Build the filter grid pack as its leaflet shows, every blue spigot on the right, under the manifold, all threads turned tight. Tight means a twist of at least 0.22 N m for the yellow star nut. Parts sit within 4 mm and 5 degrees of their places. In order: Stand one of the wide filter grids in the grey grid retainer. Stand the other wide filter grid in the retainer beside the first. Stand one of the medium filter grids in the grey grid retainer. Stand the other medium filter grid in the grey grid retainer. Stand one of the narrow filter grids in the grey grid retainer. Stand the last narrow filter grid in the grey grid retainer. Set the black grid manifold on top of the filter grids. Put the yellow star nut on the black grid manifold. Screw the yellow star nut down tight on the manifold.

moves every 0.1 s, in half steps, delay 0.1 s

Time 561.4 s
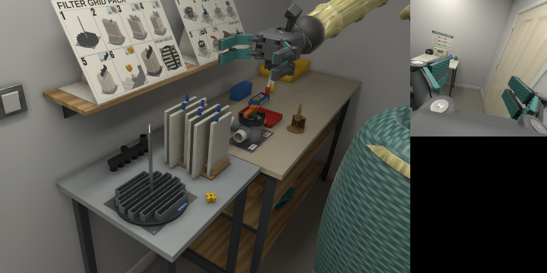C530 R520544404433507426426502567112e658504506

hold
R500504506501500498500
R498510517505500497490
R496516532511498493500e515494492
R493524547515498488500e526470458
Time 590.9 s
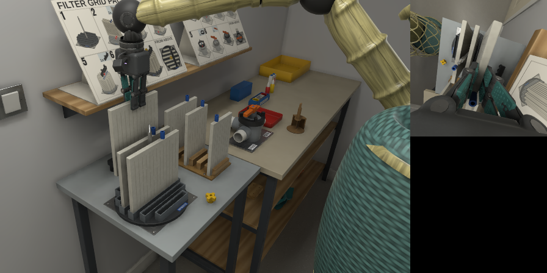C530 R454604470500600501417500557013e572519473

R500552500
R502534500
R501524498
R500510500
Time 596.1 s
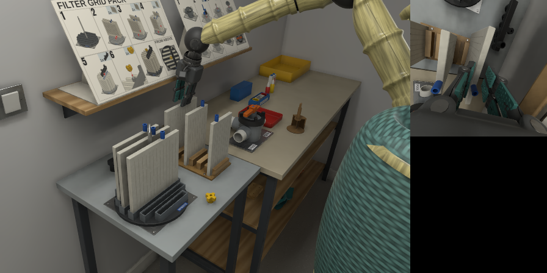C530 R485626537480597513420476555026e604518506

R502528500500500500500e491510504
R503512497499500496500e495508503
R503504497497500495497
R503500495494500491500
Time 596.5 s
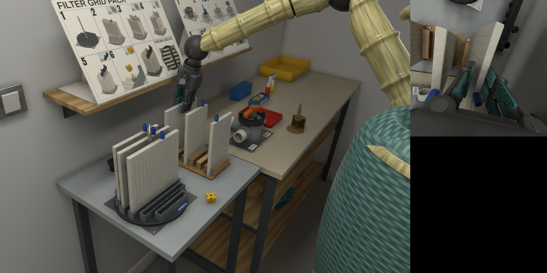C530 R485630536482598512420479556025e602520507

R505500495493500487495
R507500494493500487500
R507500494491500488500
R505500497493500489500
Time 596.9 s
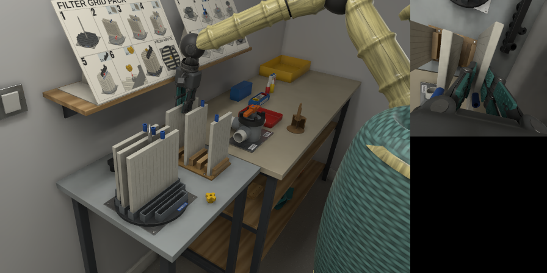C530 R487630535491599506418489557020e600522509

R503500497494500493500
R501500498497500497500
hold
R500500500
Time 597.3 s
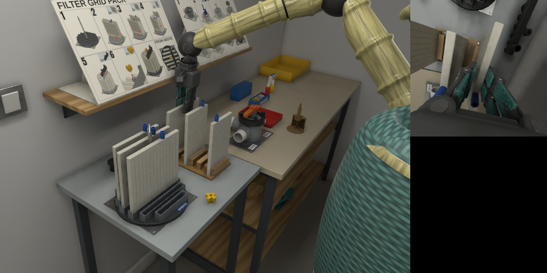C530 R487630535495600504418493557020e599523509

R500500500500500500480
hold
hold
hold
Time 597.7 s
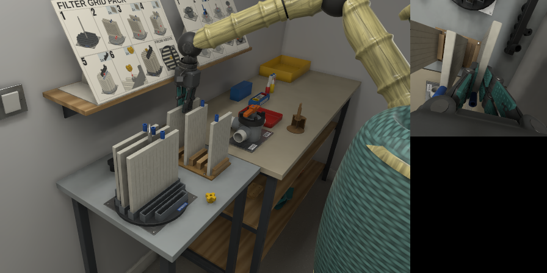C530 R487630535495600504418494557014e599523509

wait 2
R500486498
R501468498
R505434495e519478493
R507410494e526472489
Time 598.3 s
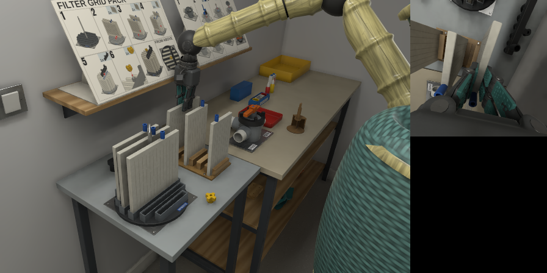C530 R487625535495600504418494557013e601521508

R507388496e528466480
R505378497e527466477
R505370495e525466475
R507368494e522468474
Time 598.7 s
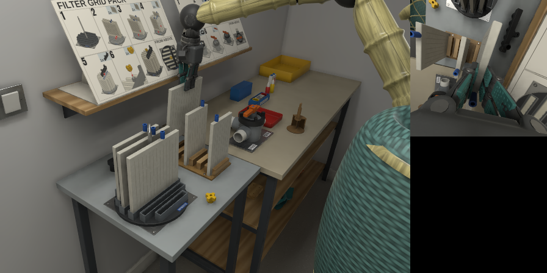C530 R489600534495600504418493557013e607513503

R507370494e518470473
R507372488e513472470
R504390460500500498500e509470463
R502414425e505466455
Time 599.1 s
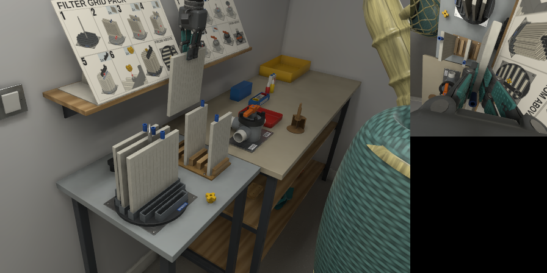C530 R490575533495600504418494557013e610508499

R498446395499498496500e504466450
R495476375497498495500e499468447
R492492370497500495500e493472448
R488496371495500495500e489476447
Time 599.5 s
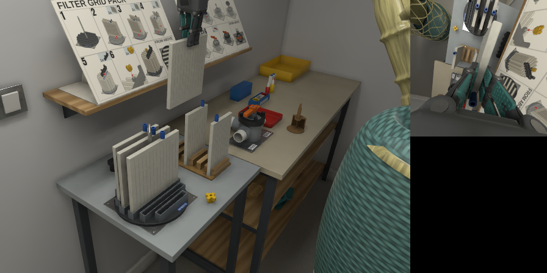C530 R490563512497600503417496556013e611501488

R481498371e480482445
R474500373497500497500e474486445
R464504373e465490443
R457508379e459494442
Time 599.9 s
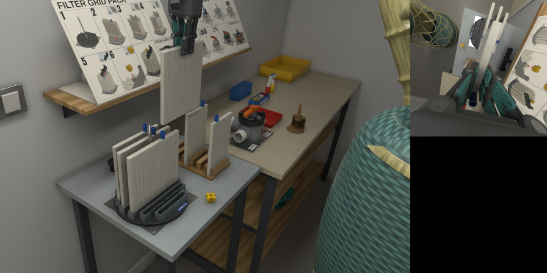C530 R486562480500600501417500556013e605496472

R456524385e457500445
R460544399e458506455
R474580437e465510478
R488612478e476514502
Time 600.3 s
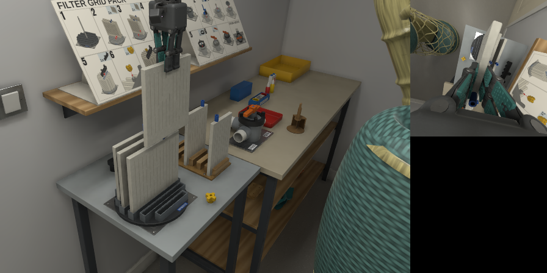C530 R477570457501600500417500556013e596497463

R498628499e477520516
R501630504e473522517
R500620502e470522514
R500608500e470522512
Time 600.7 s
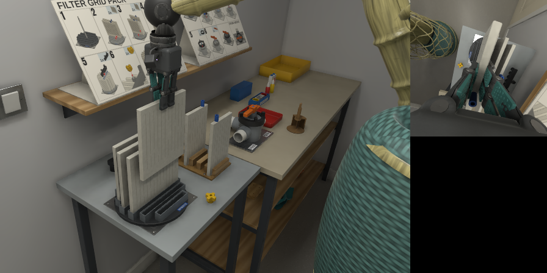C530 R476597455500600500417500556013e590502465

R500584502e475520508
R500558502e483514506
R502536500e488510503
R502524500e492506502
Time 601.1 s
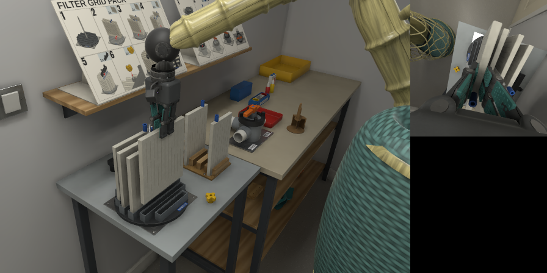C530 R476614456500600500417500556013e585505467

R500512500e496502501
Re498500500
hold
hold
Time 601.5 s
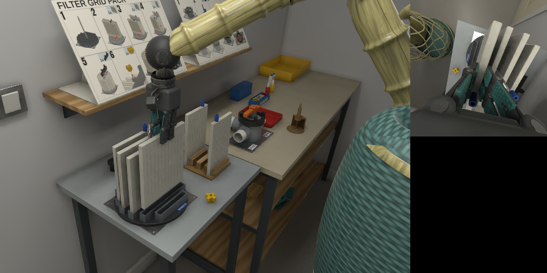C530 R476616455500600500417500556013e585505467

R500508500
R500518502
R499524502
R499526502
R500530500
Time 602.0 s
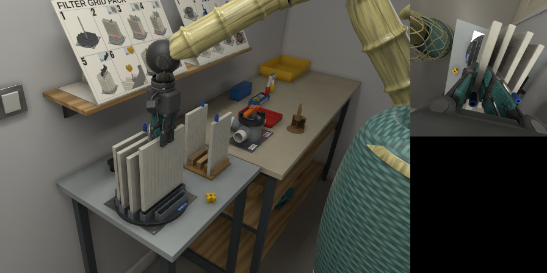C530 R476620456500600500417500556013e584506467

R502532500e489510507
R500528500e491510506
R500520500500500502500e494506501
R500510500
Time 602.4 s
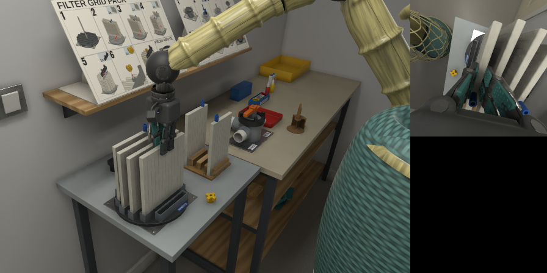C530 R476627456501600500417501556013e581509468

hold
hold
hold
hold
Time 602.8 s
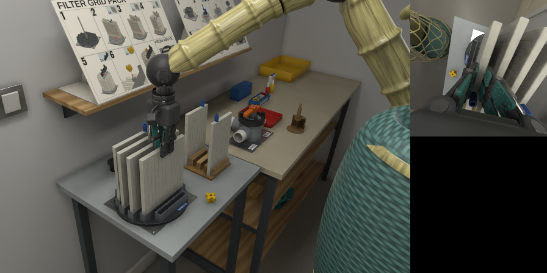C530 R476628456500600500418500557013e580509468

R499500502
hold
hold
hold
R500500500502500501510
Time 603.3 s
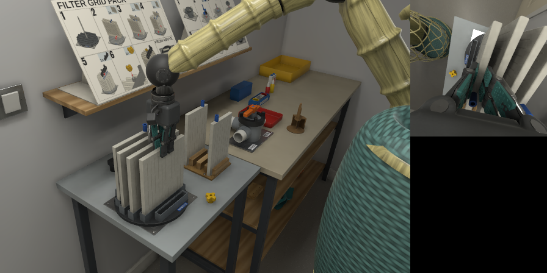C530 R476628456501600499418501557013e580509468

R500500500502500501506
hold
hold
R500498500
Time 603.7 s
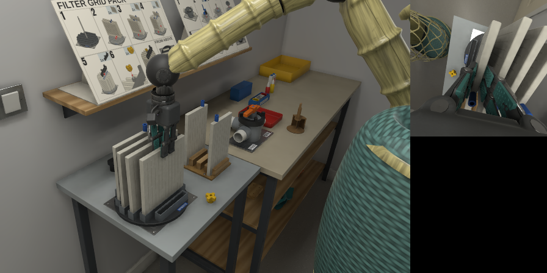C530 R476628456500600500418500557020e580509468

R500488500
R500472498
R501446498
R503424503e530480503
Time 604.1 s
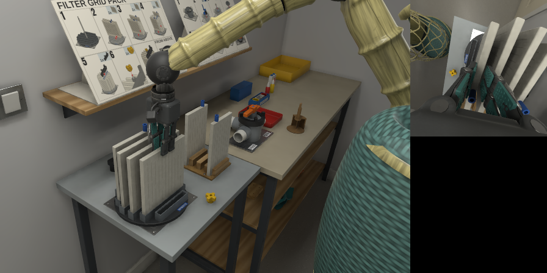C530 R476624456500600500418500557020e583507467

R507408519e541478514
R515410542
R526442576
R534480603e541500556
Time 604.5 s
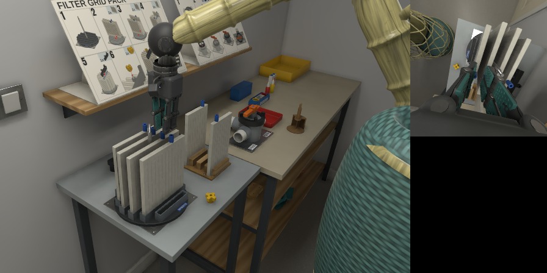C530 R478605463499600501418499557020e592502471

R538504616e540508568
R539510620e537510565
R537508614e536512559
R537506612
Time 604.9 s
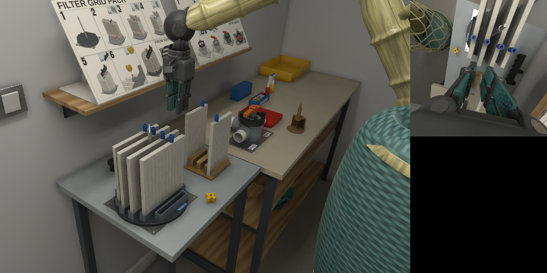C530 R486605488500600500418500557020e601505486

R537508614
R537510614500498500500e535518555
R536510609e533522556
R533514599e526522547
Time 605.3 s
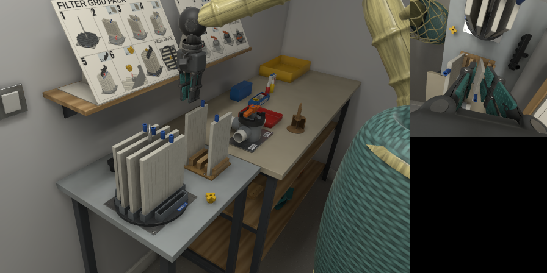C530 R494607513500600499417500556020e608509498

R523532566e511520534
R510550532e495518522
R501548510e488514511
R500534500e491510504
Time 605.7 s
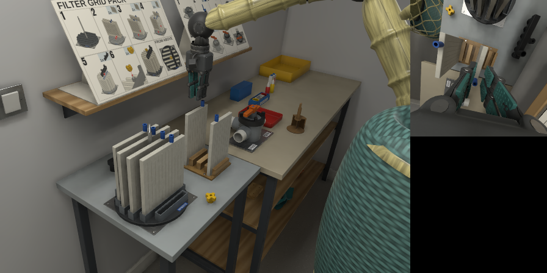C530 R499615526500600499417500556020e609513504

R501514498e496504501
hold
R500500500
hold
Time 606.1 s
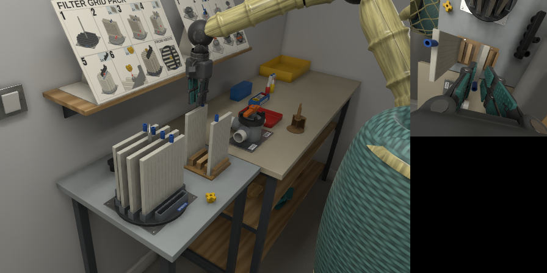C530 R499618526500600500417500556020e609513504

hold
hold
R499508502
R499520504
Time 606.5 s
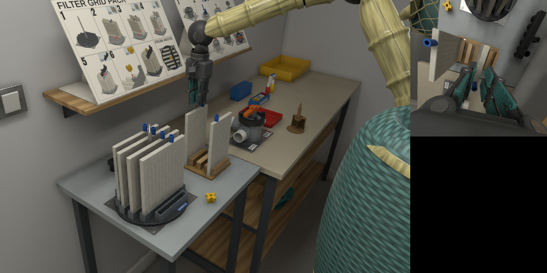C530 R499619526500600500417500556020e609513504

R501538504
R500546502
R500540500
R500528498e492510510
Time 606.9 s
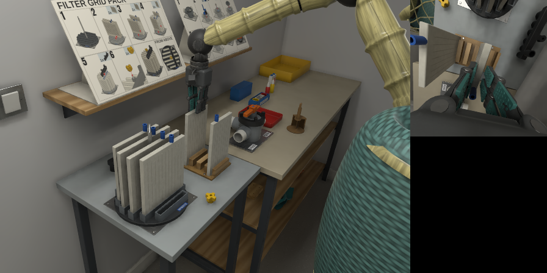C530 R499628527500600500417500556020e606516505

R500514498e498506507
Re500502502
hold
R500498500500500500480
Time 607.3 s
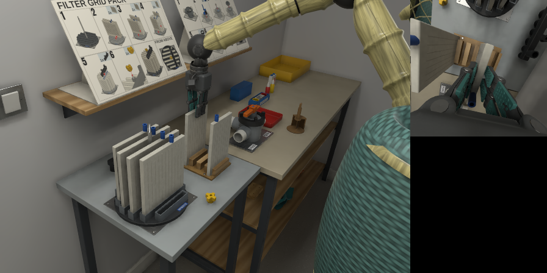C530 R499630527500600500417500556020e605517506

hold
hold
hold
hold
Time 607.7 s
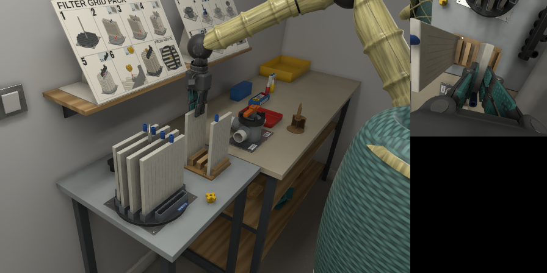C530 R499630527500600500417500556013e605517506

hold
R500488498
R500470498
R500442498
R502416500e523476486
